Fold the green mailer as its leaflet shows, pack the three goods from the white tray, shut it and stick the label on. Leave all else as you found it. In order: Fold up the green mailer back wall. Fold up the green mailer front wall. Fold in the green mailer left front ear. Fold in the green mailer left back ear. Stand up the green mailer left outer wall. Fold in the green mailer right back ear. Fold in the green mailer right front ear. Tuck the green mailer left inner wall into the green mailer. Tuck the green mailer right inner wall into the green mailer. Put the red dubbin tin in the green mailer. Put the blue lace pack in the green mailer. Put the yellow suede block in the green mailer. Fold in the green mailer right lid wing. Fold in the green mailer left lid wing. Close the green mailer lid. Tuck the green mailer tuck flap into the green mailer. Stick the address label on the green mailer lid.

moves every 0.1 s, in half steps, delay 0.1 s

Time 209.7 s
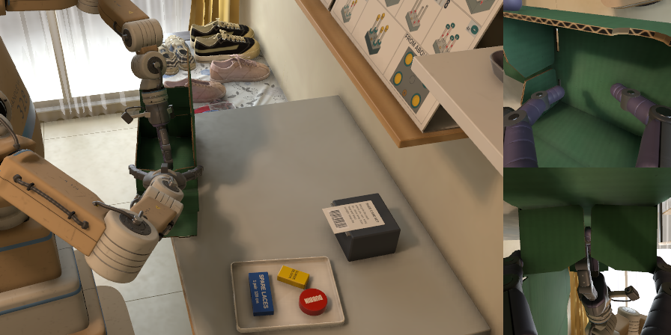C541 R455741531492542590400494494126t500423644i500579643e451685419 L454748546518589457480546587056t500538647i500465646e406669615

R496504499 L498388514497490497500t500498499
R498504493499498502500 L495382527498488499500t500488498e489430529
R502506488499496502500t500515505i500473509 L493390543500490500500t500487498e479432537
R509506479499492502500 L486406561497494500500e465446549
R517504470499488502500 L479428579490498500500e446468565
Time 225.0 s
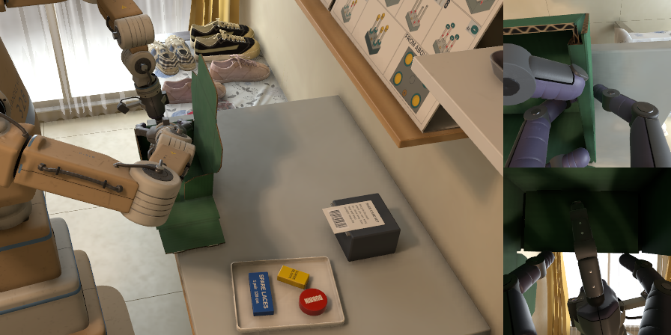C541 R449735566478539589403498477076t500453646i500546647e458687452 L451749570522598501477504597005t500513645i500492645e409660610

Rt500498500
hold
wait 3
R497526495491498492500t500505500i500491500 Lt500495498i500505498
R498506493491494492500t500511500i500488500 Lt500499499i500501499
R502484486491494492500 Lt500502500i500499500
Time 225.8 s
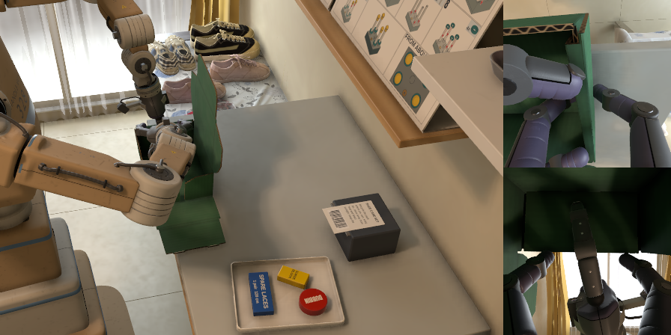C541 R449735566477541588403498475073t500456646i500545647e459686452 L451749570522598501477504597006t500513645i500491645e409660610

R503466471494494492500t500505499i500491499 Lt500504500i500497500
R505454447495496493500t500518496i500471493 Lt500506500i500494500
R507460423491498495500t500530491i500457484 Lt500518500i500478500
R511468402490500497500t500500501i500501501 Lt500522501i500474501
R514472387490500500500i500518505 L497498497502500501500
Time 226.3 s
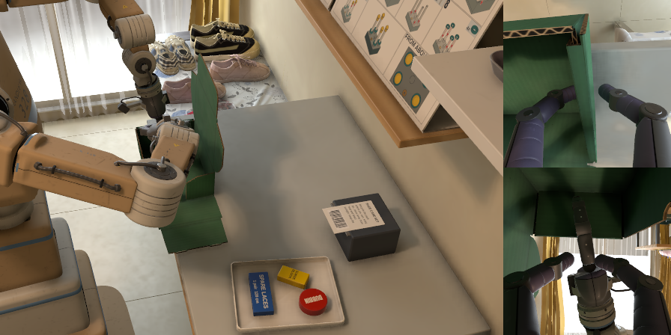C541 R451727551477549584403500474008t500483641i500508639e461677438 L451749570522598501477504597040t500530646i500474646e409660610

R517480379492510516500e478464398 L502498486509496502500
R521486377493520536500 L503500474515492504500e525492430
R520494382496530554500 L501508477513492503500e521494434
R521498384496538567500 L499518489e512502461
R520498394495542571500 L497520500503498500500e504508483
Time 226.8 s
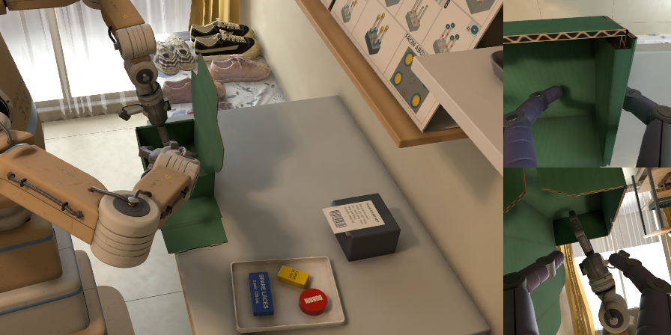C541 R456724523478546586404473490052t500465646i500534647e453672416 L452750566519598510473496596059t500539646i500463646e412659600

R515504401494542573500 L496520505
R510506412497538576500 L496514505i500499501
R501514423500534578500
R497516438501530577500
R490518443503530578500 Li500498503
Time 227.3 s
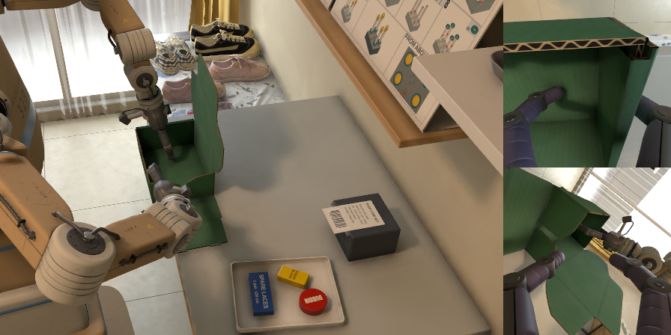C541 R459727499481534592450416521052t500465646i500534647e438672397 L452752566520598509472497596059t500539646i500463645e412660599

R486518444504530579500 Li500497503
R488518446504530576500
R487518447504530576500
R487518447503530578500 Li500496504
R486518444503530581500
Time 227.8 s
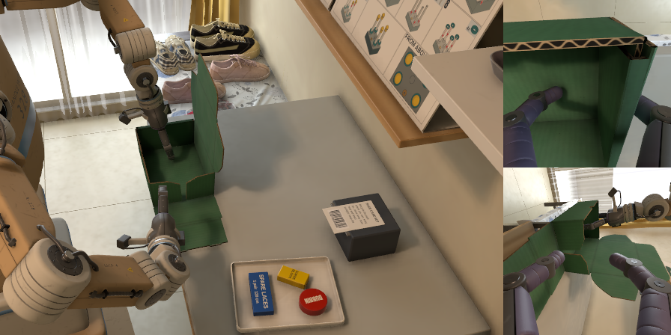C541 R457731484488520597521405522052t500465646i500534647e429674391 L452752566520598508472497596059t500539646i500464645e412660600

R486518444504530579500
R488520446504530576500 Li500495503
R487528447504530573500 Li500494503
R489552454502522557500
R491578464501514537500
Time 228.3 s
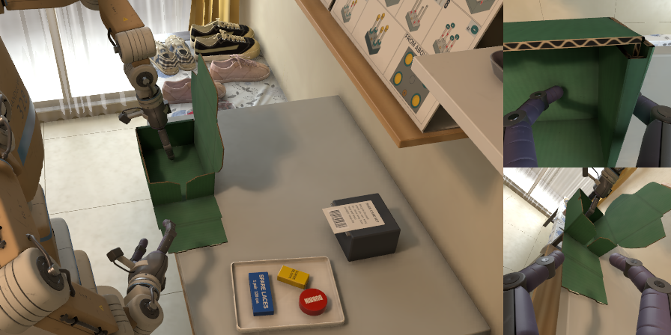C541 R454737471502514599575434508052t500465646i500534647e424674388 L452752566520598508473498596058t500539646i500464646e412660600

R494600479502506517500e511586537 Li500493503
R494610492
R491598508 Li500492502
R490574525
R485542555
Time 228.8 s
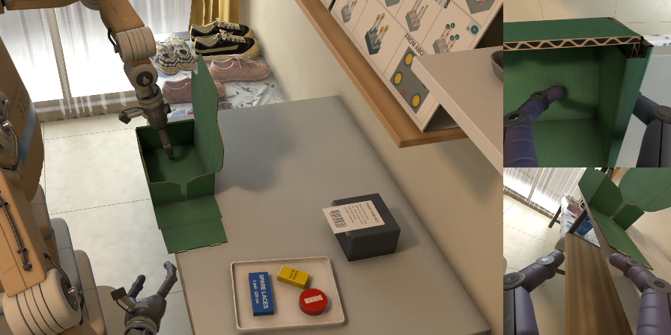C541 R453764469503513599582443505052t500465646i500534647e424698399 L452752566520598508473498596059t500539646i500463647e412660600

R481518573 Li500491502
R484504557
hold
hold
R498498499 Li500491502
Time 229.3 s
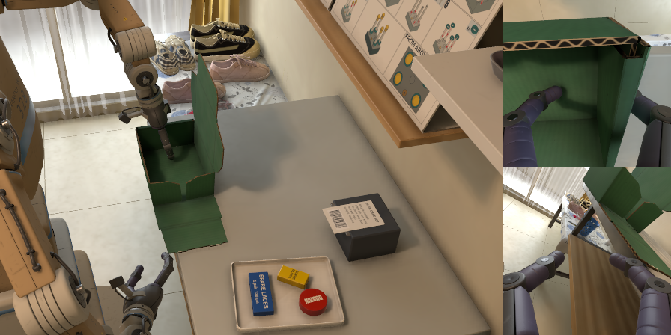C541 R450766479504514599582443504052t500465646i500534647e425700401 L452752566520598508473498596059t500539646i500463646e412660600

R499492502498500499500
R508466506498496493500
R517436511497492485500
R520418517497486472500 Li500490502
R515416523496480461500i500501500
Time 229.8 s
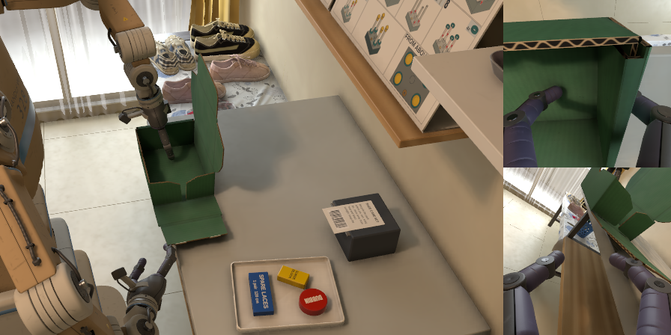C541 R452758480502515599578438508052t500465646i500534647e428694399 L452752566520598508473497596059t500539646i500463646e412660600

R514420533496476455500
R518426544496474452500
R525436555498472449500
R530446561499472448500e544472526
R533456569500472450500i500502500 Li500490503
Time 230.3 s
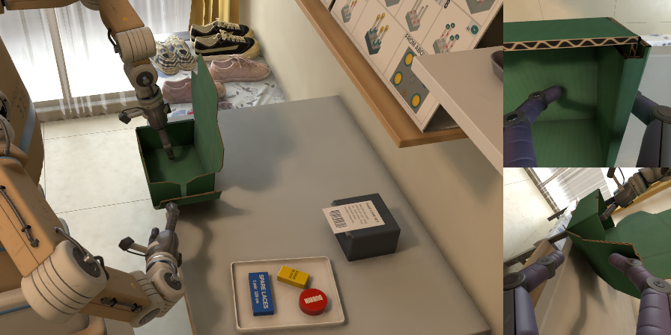C541 R458739492487520597538411524052t500465646i500533646e437679398 L452752566520598508473497596060t500539646i500463646e412660600

R535464573500474453500
R534474575502476457500i500503501 Li500489503
R530478580500478459500
R520484582497482466500
R509488583490488471500
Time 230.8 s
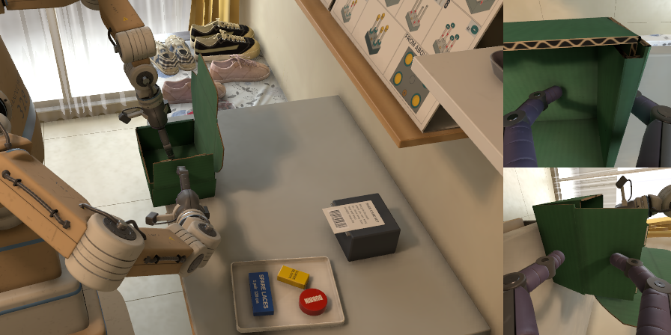C541 R466734509476526594500404527053t500465646i500535647e447677408 L452752566520598508473497596060t500539646i500463647e412659600

R500494560475494477500i500501500 Li500488502
R493496536461500478500
R491502521452502476500e525434526
R487508518450504476500i500501500
R489512517450504476500
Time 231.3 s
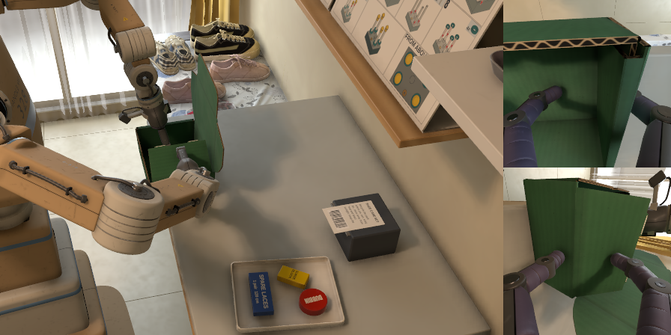C541 R466734521482558579478419554055t500465646i500536647e457665420 L452752566520598508473497596060t500539646i500462646e412659600

R489514517451506478500i500499500 Li500488502
R489514517451506478500 Li500488502
R490514515454506477500i500498500
R492508509469504484500i500498500
Ri500498500 Li500488502
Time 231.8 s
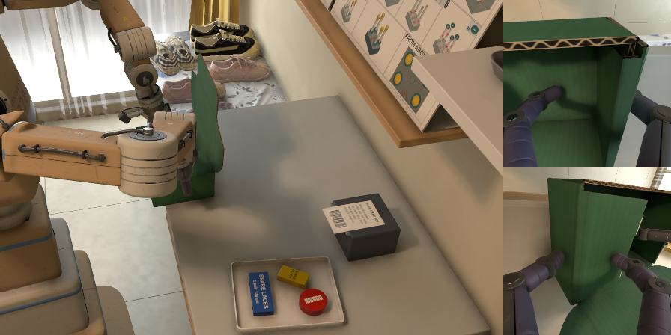C541 R464738523499585553468449580054t500465646i500536647e462654437 L452752566520598508473498596061t500539646i500462646e412659600

Ri500498500
hold
R497500500496502499500t500505500i500499500
R498506506478504489500i500499500
R497514510458506481500t500505500i500499500e505458616
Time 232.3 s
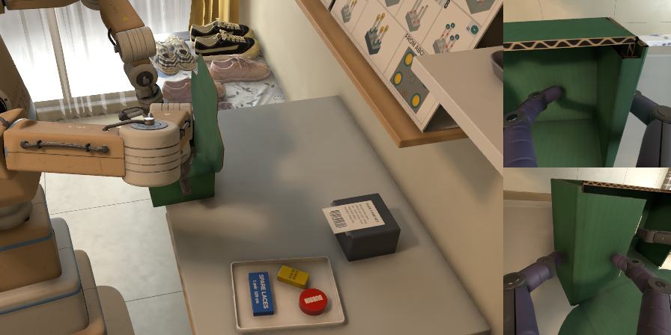C541 R464739523502588547469455584052t500468646i500536647e463652441 L452752566520598508472497596060t500539646i500462646e412659600

R498516512450508479500t500505499i500490499e496452642
R500518510451510480500
R502518504460510482500t500505499i500490499 Li500488502
R500520500471508489500t500506499i500492499
R501522496482504493500t500507499
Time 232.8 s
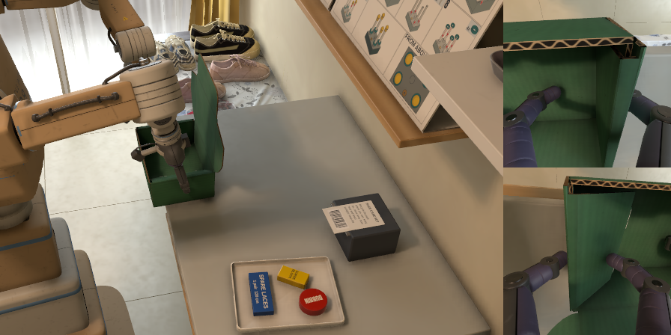C541 R465743524517597515470491595041t500471646i500529646e461645467 L452752566520598508473498596061t500539646i500461646e412659600

R501522493491502498500t500506499i500495500
R502516491t500507499i500494500
R499510492t500507499i500492499
R499506492t500507498i500491498
R499504492t500507498i500489497
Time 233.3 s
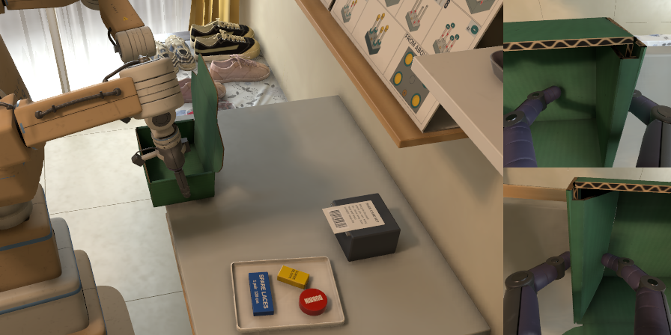C541 R465747522519598509471497596027t500479645i500523645e460648473 L452752566520598508473498596061t500539646i500461646e412659600

R501502493t500508498i500489497
R501500493t500507499i500488497 Li500489503
R501498493t500507499i500488497
R500498490t500508498i500485496
Rt500508497i500482494 Li500490502
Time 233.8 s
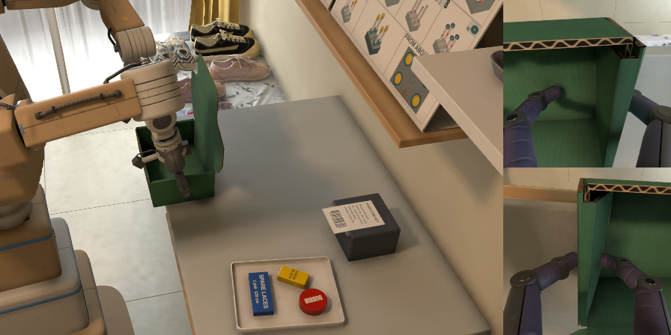C541 R466748521519598509471497596019t500485644i500521645e460648471 L452752566520598508473498596061t500539646i500461647e412659600

Rt500509497i500480493
Rt500509497i500478492
Rt500510496i500477491
Rt500511496i500476491
Rt500512495i500475490
Ri500474489
R501502496t500513494i500473488
hold
Rt500515494i500471487 Li500491502
Rt500515493i500470486
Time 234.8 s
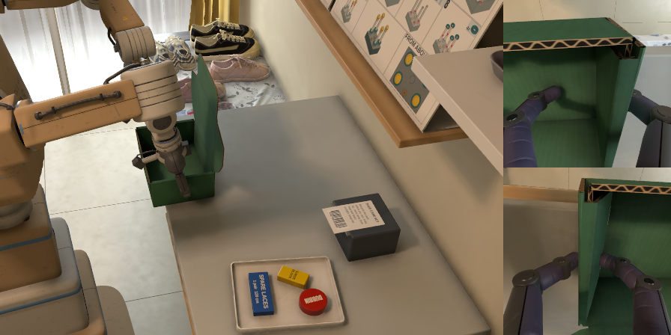C541 R466748521519598509471496596018t500486644i500520645e460648471 L452752566520598508473498596061t500539646i500461647e412659600

Rt500516492i500469485
Rt500517492i500468484
Ri500467484
Rt500518491i500466483
Rt500519491i500465482
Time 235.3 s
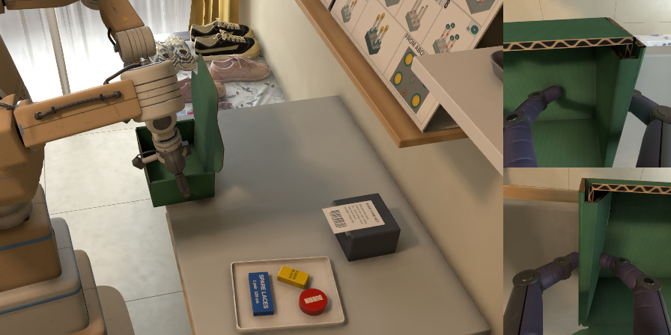C541 R466748521519598509471496596017t500486644i500519645e460648471 L452752566520598508473498596061t500539646i500461647e412659600

hold
Rt500520490i500464481
Rt500521489i500463480
Rt500523488i500464479 Li500491502
Rt500521490i500471484
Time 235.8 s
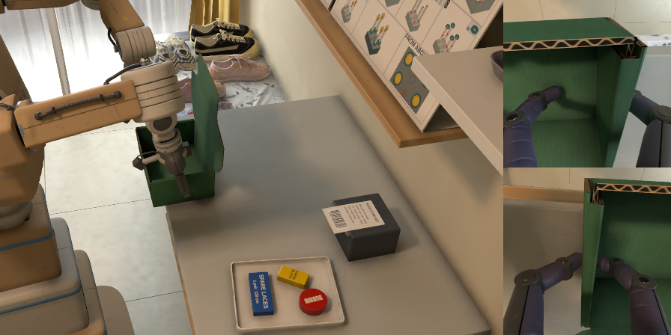C541 R466748520519598509472497596003t500490643i500509642e460648471 L452752566520598508473498596060t500539646i500462647e412659600

R497498500t500514494i500482492
Rt500508497i500489496
Rt500511496i500485494
Rt500515493i500480490
R497502500t500518491i500476487
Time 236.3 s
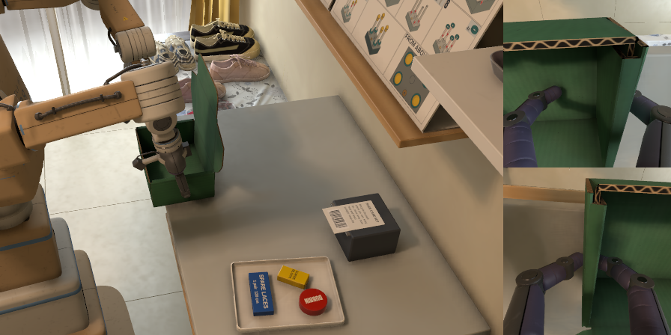C541 R466748520519598509472497596004t500490644i500510644e460648471 L452752566520598508473498596060t500539646i500462646e412659600

Rt500520489i500472484
Rt500523486i500469480
Rt500524486i500467479
L497512500
L497496500
L496472502
L496434499i500492501e499446492
R497500500 L493402499502502501500i500504499e493424502
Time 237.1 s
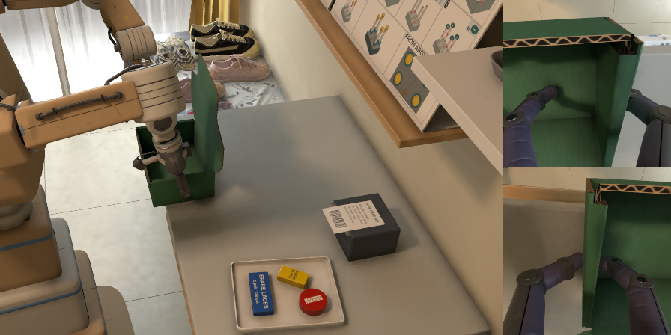C541 R466748520519598509471497596003t500491643i500510643e460648471 L452748566519598509472496596068t500539646i500454649e412655600

L489400494491518495500i500508498
L489416491478540492500
L491438492469558487500
L494458492463568485500i500502500
L493474489463572482500
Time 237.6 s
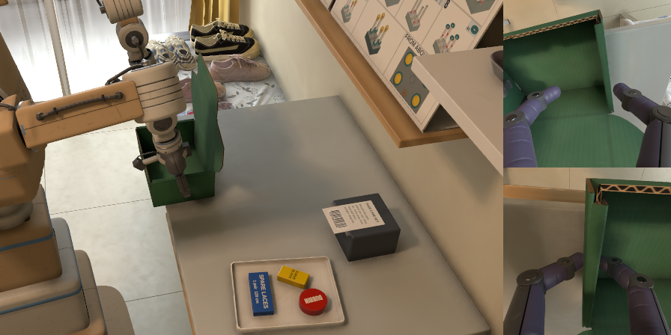C541 R466748520519598509471497596003t500491643i500510643e460648471 L450728564526596488502512599061t500539646i500461647e403645618

L496484486463572479500i500501500
L497488482465572473500
L499492479466568466500
L503498474469564459500
L506504471471560450500e475550526
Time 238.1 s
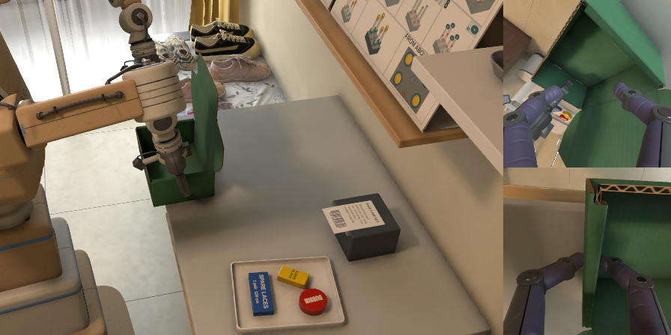C541 R466748520519598509471497596003t500491643i500510643e460648471 L450724558524580444563530571060t500539646i500462647e392657635

L508508465474554444500
L510510456475550443500
L521516437478540451500
L533520413481528463500
L536522400484514479500
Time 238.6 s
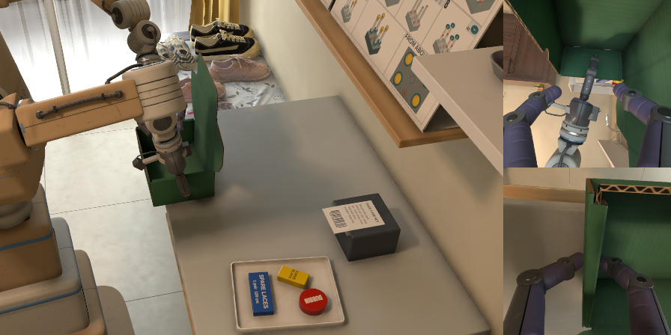C541 R466748521519598509472497596003t500491643i500510643e460648471 L454727546524554419595505531060t500539646i500462647e394670632

L534522396486506488500
L526520410489500494500
L519516430493498499500
L510510459
hold
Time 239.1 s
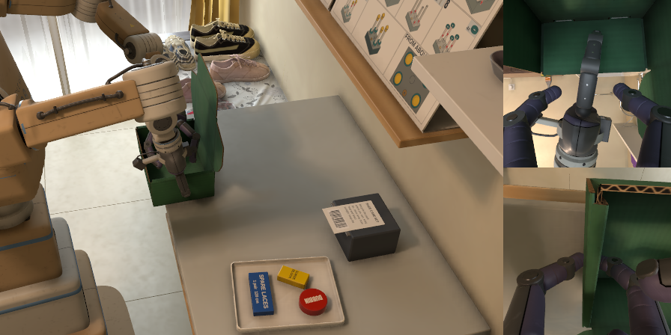C541 R466748520519598509471497596003t500491643i500510643e460648471 L462732524524544413596500527060t500539646i500462647e402680617

hold
hold
Rt500521489i500470482 L496506502
Rt500515492i500477488 L497514503
Rt500512494i500482491 L497516503
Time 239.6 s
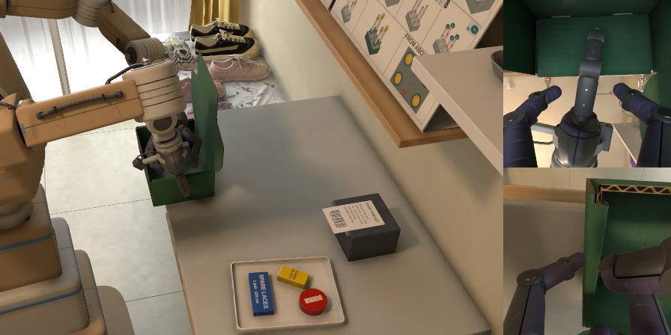C541 R466748520519598509471497596003t500491643i500510643e460648471 L462733524524544413596501527060t500539646i500462647e402681617

Rt500510496i500485494 L497514500
Rt500508497i500488495 L497514497
Rt500507498i500490496 L498514499
R498504499t500506497i500491496 L498514499
R498506499t500506498i500492497 L498512499
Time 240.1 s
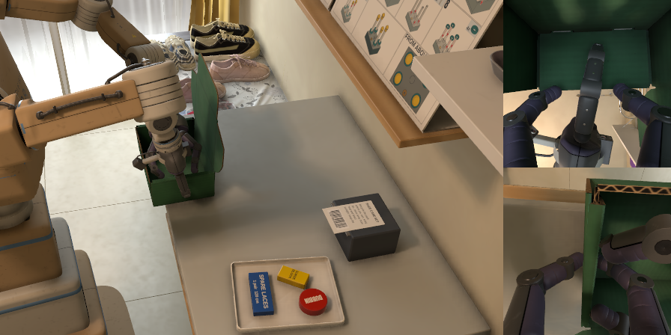C541 R466748520519598509471497596004t500490644i500510644e460648471 L462737524524544413596501527060t500539646i500462647e402682616

R497508500t500505498i500493498 L497512497
R497508500i500494498 L498512499
Rt500506497i500495498 Lt500499500
hold
R498502499
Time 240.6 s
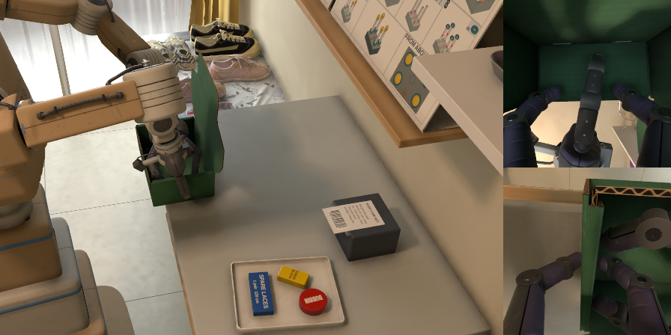C541 R466749520519598509472497596005t500489644i500510644e460649471 L462740524524544413596501527060t500539646i500462647e402684615

Rt500506498
Rt500505498 Lt500499499
Ri500495499
Rt500507498i500492498 L497496497
Rt500508497i500491497 L496486502498502499500t500501500i500499500
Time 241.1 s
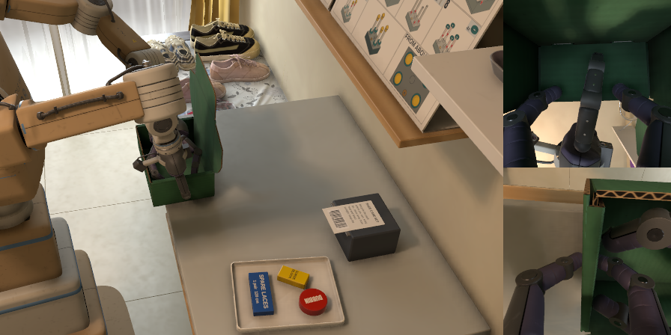C541 R466749520519598509471497596005t500489644i500511644e460649471 L462740524524544413596501527059t500538645i500462646e402684615

L495472506498504499500
Rt500508497i500489496 L497462503t500501501
L500462497
L503476487
L503498481
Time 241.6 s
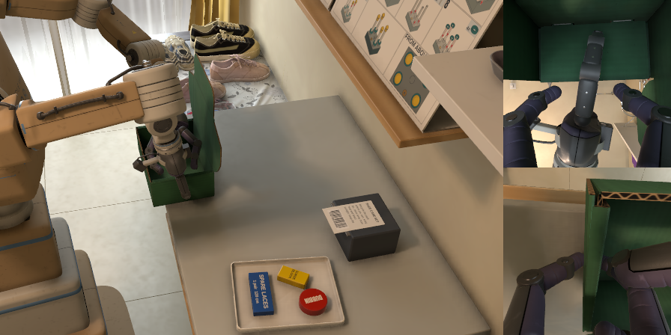C541 R466749520519598509471497596004t500490644i500511644e460649471 L462733524523543413597500526061t500539646i500462646e402681617

L503508484
L499512494
L497512500
L497514500
R497504500 L497516500
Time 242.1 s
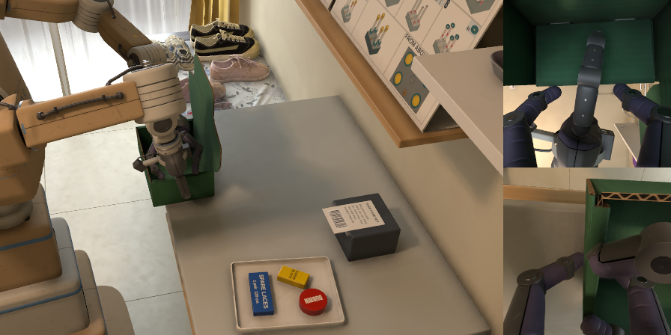C541 R466749520519598509471497596004t500490644i500511644e460649471 L462735522523542412597500525061t500539646i500462646e403682614

L497520500i500500501
R498506499 L497526500t500499500
R498508499 L496530502i500501501
L496530502
hold
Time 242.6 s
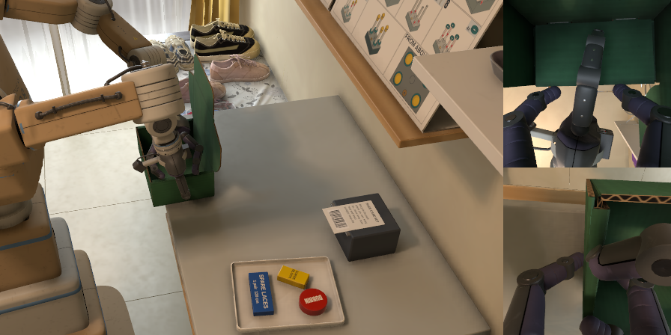C541 R466750520519598509471497596004t500490644i500511644e460649471 L462735522522540411597501525061t500539646i500461646e403683614

hold
L494514501
L496500502
L498490506507496501500e501482511
L497484510504492498500t500499499i500501501e497482519
L496486507
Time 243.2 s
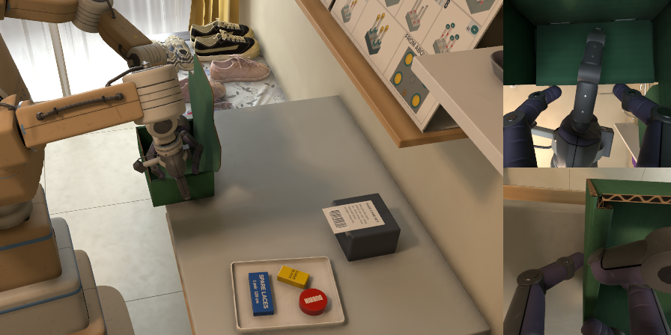C541 R466750520519598509471497596004t500490644i500511644e460650471 L463734523524543413596501527060t500538646i500462647e403681616

hold
Lt500501500i500500499
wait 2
Li500499500
hold
L500498500
hold
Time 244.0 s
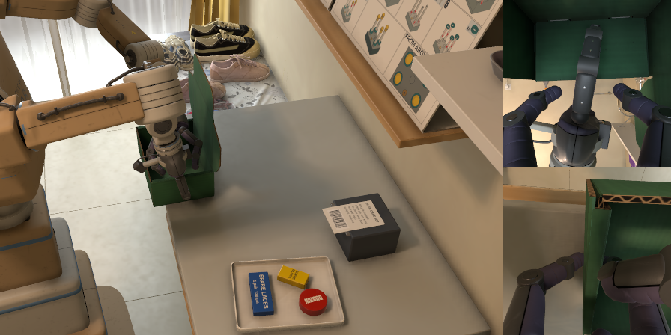C541 R466750520519598509471497596004t500490644i500511644e460649471 L463733523526543414596500528060t500539646i500462646e402680617

hold
hold
L497500497499500504500
L498504496499500507500
L500508497
L498512499
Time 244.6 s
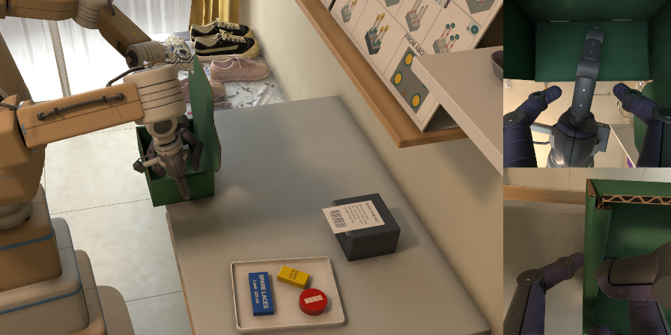C541 R466750520519598509471497596004t500490644i500511644e460649471 L463734523524544413596503528060t500538646i500462647e403681615

L497514500
L496520499t500501501
R497504500 L496524499
L494528501
R497506500 L494532501
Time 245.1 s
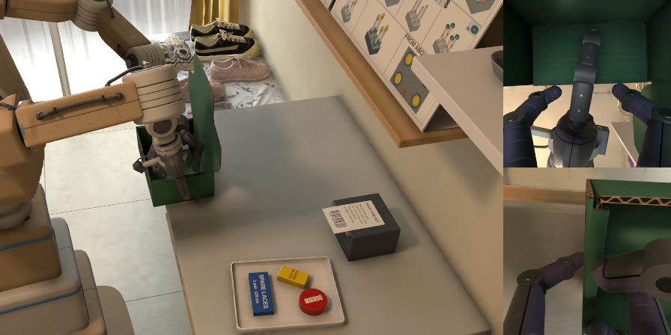C541 R466750520519598509472497596004t500490644i500511644e460650471 L463735523526542413596500528059t500537645i500462646e402682615

L494536501
Lt500503501
hold
hold
L490516500508500506500t500504502i500501501
L487498503509500505500
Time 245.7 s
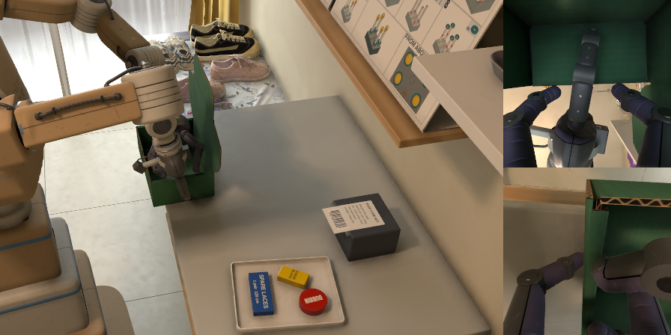C541 R466751520519598509472497596004t500490644i500511644e460650471 L463735523526540412596500529059t500537646i500461646e402683615

L485480511t500504502
L483464527506500502500t500503500
L473456551509500502500t500499499
L464460569512502505500t500498499
L459460580515502504500
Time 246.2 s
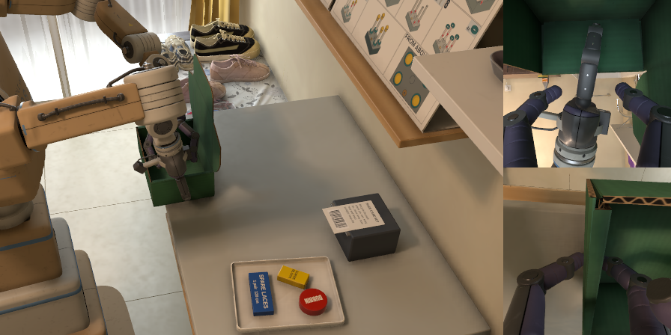C541 R466751520519598509471497596004t500490644i500511644e460650471 L459729531526547416596500529062t500541647i500462647e398674626

L460458586518502507500t500499499
L460458586520502507500
L462460580520502507500
L475474552e478454523
L489488519e495478506
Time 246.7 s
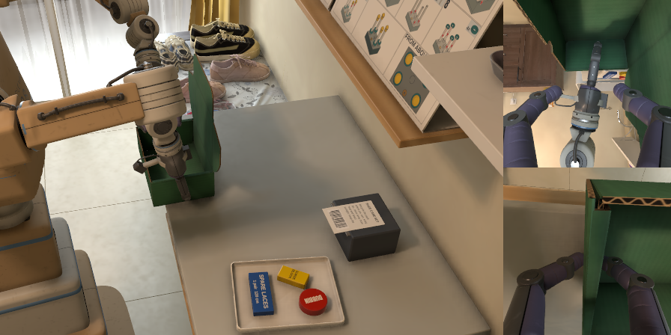C541 R466751520519598509471497596004t500490644i500511644e460650471 L449720552523561424596500529060t500539646i500462647e389660638

L497496500502500501500
hold
hold
hold
R493502496 L494498498 B502500500
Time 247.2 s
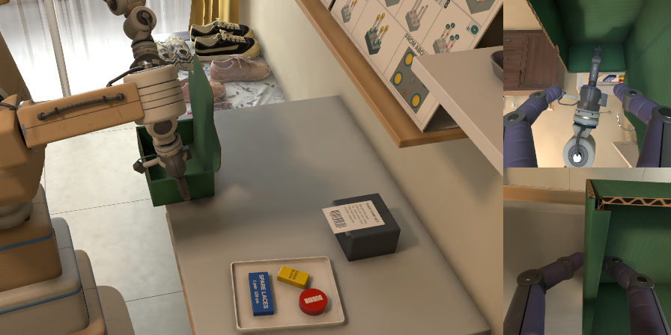C541 R466751520519598509471497596004t500490644i500511644e460650471 L449719553523562425596500529060t500539646i500462647e389659638

R487502494 L488498495 B505500500
R481504492 L482498493 B508500500
R476504491 L478498489 B511500500
R471502489 L473498488 B513500500
R469502487 L472498490 B514500500
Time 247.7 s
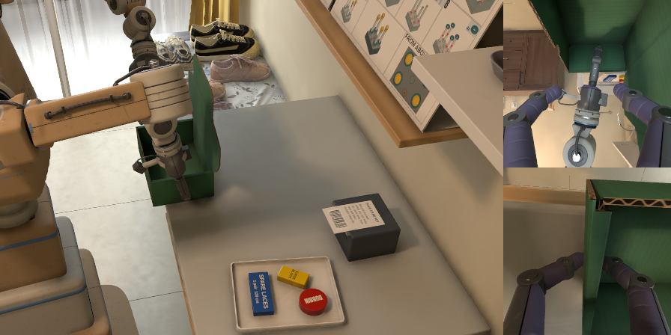C541 R466751520519598509471497596004t500490644i500511644e465650473 L449719553523562425596500529060t500539646i500462647e391659641

R469502487 L472498490 B514500500
R471502489e498498506 L471498489 B514500500
R475502490 L476498491 B512500500
R481502492 L484498492 B508500500
R488502495 L489498494 B505500500
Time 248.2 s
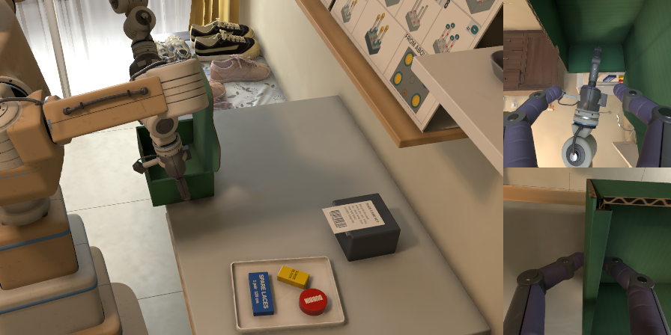C541 R466751520519598509471497596004t500490644i500511644e470649475 L449719553523562425596500529060t500539646i500462647e395660645

hold
hold
hold
R498496499 L488486521509472505500t500495500i500505499
R501496498t500513494i500481491 L479474545517444511500t500488500i500512499
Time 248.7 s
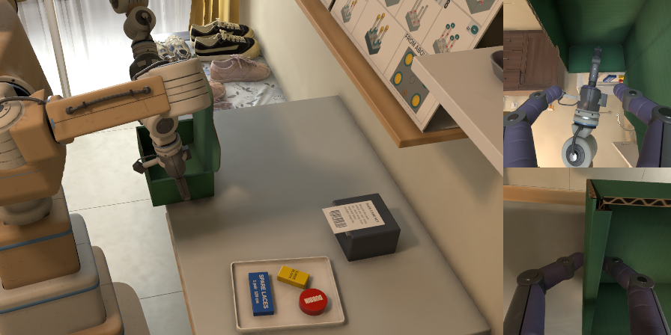C541 R466751520519598509471497596004t500490644i500511644e470649476 L448719554526564427594501535059t500538646i500463647e394659646

R513496497500498500500t500516492i500477488 L480464556521428512500i500512499
R527498496500496500500t500512495i500483492 L495464553523430514500t500489500i500511500
R548498493501494498500t500506498i500491497 L526454556525452508500t500495499i500508498e515418476
R562498491501492498500 L556446557527482502500t500497500i500503500e513420472
R569498492500490500500t500507497i500489496 L575440563528510497500t500494499i500508498
